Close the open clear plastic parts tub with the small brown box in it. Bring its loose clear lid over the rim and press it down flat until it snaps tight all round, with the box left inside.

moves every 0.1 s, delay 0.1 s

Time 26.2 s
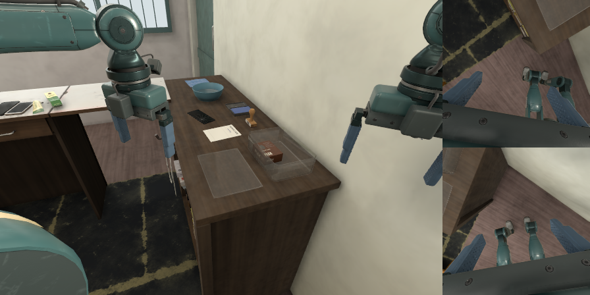C535 R569561319500600500589500455110e608520257 L461565344500600500590501455110e399509302

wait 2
L499500503501498498500
L497501507501496496500
L495502511502494493500
L493503516503492491500
L491505520503490488500e485522494
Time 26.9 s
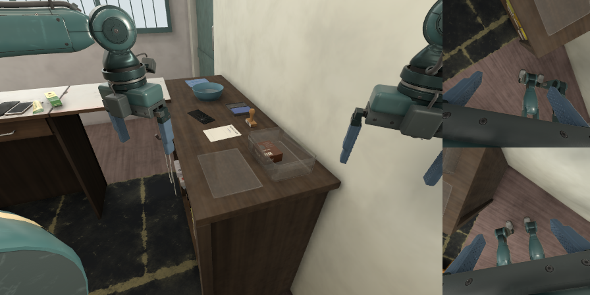C535 R569561319500600500589500455110e608520257 L460566346506600502592496460110e396513301

L491508522503488486500e484526493
L491510525503486485500e483535494
L491513526503486483500e485543495
L494517528503486482500e487546494
L498521528502485481500
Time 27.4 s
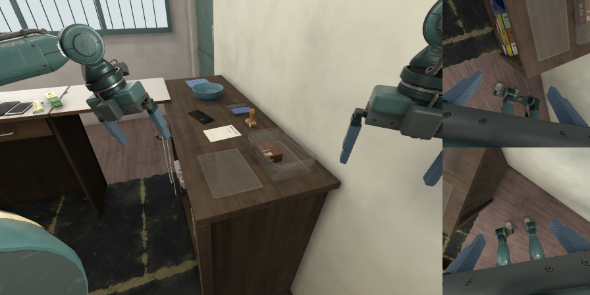C535 R569561319500600500589500455110e608520257 L455571359531594512594471482110e387531298

L504524528501486481500e498552499
L510527528500487481500e504550502
L518527526499489481500e511553505
L526528524499491482500e517553507
L534526522499492483500e522547509
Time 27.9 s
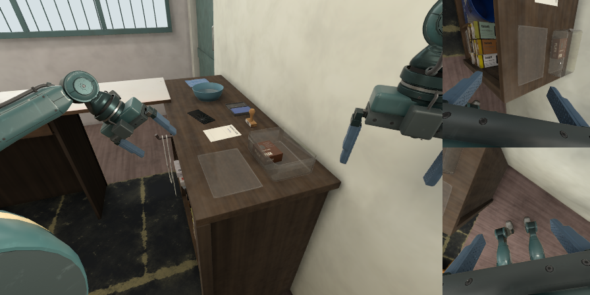C535 R569561319500600500589500455110e608520257 L458585374558577524579439504110e388559298

L540523518498493484500e526542510
L545519515498495486500e529537511
L547516511498497487500
L547512508499498489500
L545508505499499491500
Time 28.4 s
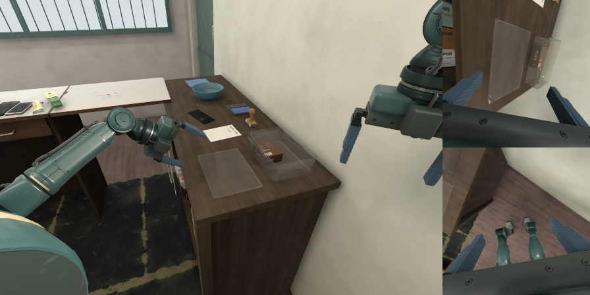C535 R569561319500600500589500455110e608520257 L481597384576559529557419514110e403582305

L541504503499500492500
L534502502500500493500
L526501500500500496500
L517500500500500497500
L508500500
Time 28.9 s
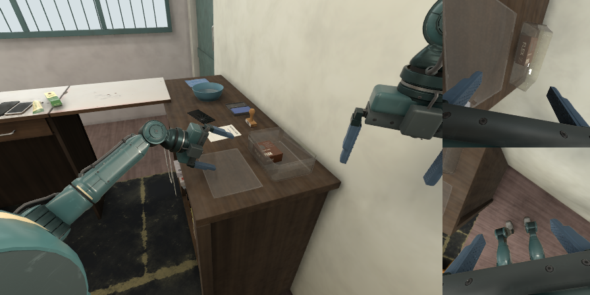C535 R569561319500600500589500455110e608520257 L503600386583548529546412515110e416591309

L502500499
hold
L500500500
hold
L499502503
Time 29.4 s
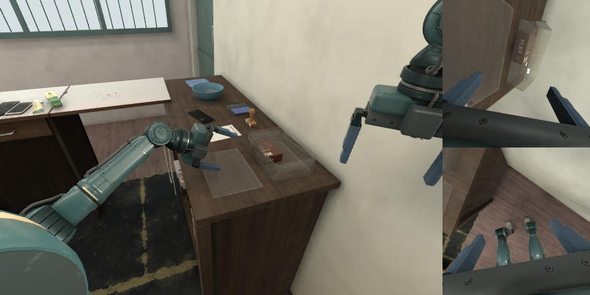C535 R569561320500600500589500455110e608520257 L505600385584547529544412515110e418591309

L496506508
L495510510
L496513507
L498514503
L500512501
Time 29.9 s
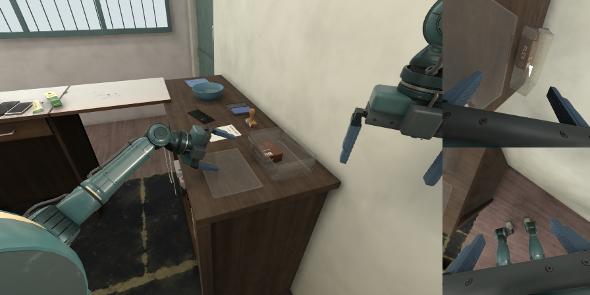C535 R569561319500600500589500455110e608520257 L503604389584547528544412515110e419592310

L497509499
L490509497
L481508494
L474507491
L470506489
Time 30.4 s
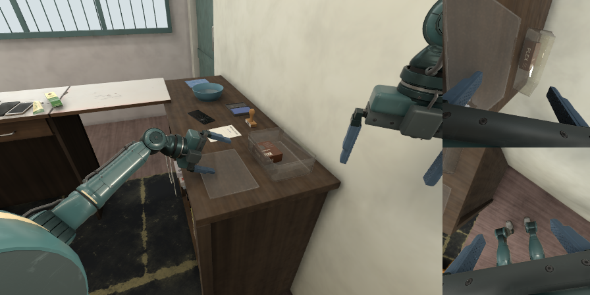C535 R569561320500600500589500455110e608520258 L499606388584546529543411514109e417593307

L468505489
L471504490499501501500
L477504492
L485503494
hold
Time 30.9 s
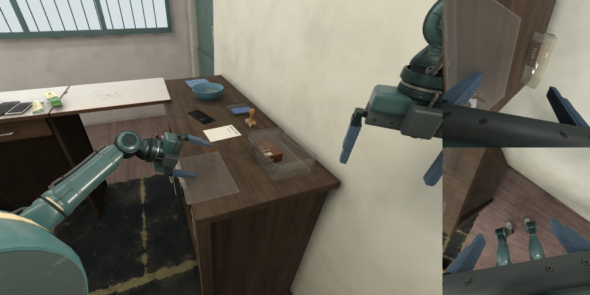C535 R569561320500600500589500455110e608520258 L484606383584546529544411515110e406590300

L498503499
hold
hold
L500497500
L499490499500500500460
